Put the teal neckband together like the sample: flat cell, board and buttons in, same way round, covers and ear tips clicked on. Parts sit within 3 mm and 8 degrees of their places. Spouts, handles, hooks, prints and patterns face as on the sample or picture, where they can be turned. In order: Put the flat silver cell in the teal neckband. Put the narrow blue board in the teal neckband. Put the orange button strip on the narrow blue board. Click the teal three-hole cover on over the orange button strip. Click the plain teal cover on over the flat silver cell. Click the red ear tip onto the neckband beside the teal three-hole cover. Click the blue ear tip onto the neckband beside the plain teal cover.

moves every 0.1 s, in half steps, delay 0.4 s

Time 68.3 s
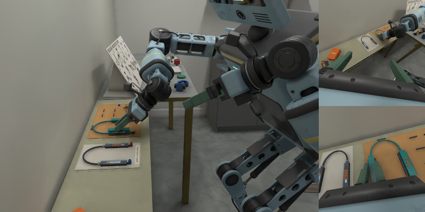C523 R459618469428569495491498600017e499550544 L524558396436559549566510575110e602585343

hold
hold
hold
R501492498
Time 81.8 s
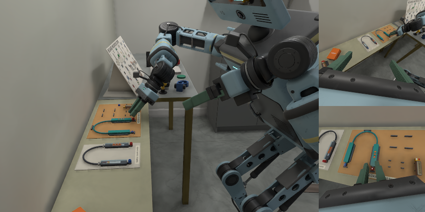C523 R469615496439574473459499591019e510547584 L524558396436559549566510574110e602585343

R458504584501526503500
R457504582500526504500e521508528
R460508579499524504500e521506523
R465514566499520502500
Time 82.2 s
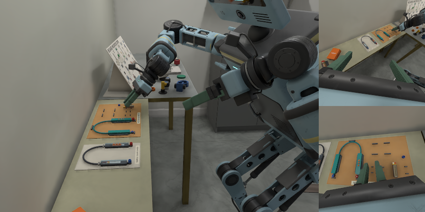C523 R461612512434573482473499596019e516547593 L524558396436559549566510574110e602585343

R480522539502512501500
R491526516
R499518504500502500500
hold
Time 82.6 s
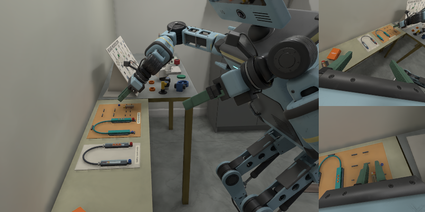C523 R452613529430572495492499600019e520549599 L524558396436559549566510575110e602584343

hold
R500512500
R500522500
R500524500
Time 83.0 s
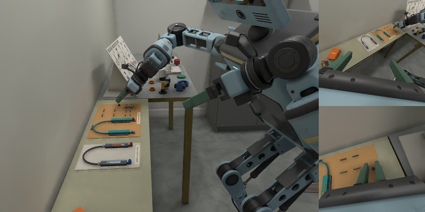C523 R449618535430571500498498600019e521551600 L524558396436559549566510574110e602585343

R498518499
hold
R500502500
R500500500500500500481
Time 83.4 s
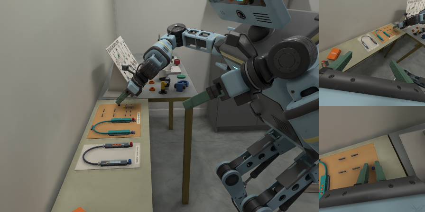C523 R449620535430572500498498600019e520552599 L524558396436559549566510575110e602585343

hold
hold
hold
hold
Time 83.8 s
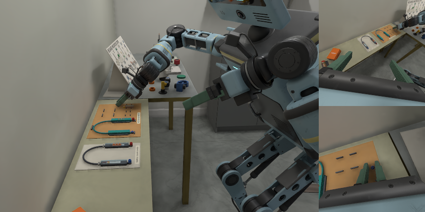C523 R449623535430571500498498600019e520553599 L524558396436559549566510575110e602585343

hold
R500486500
R501470496
R507456483
R514452465500498500500e493474484
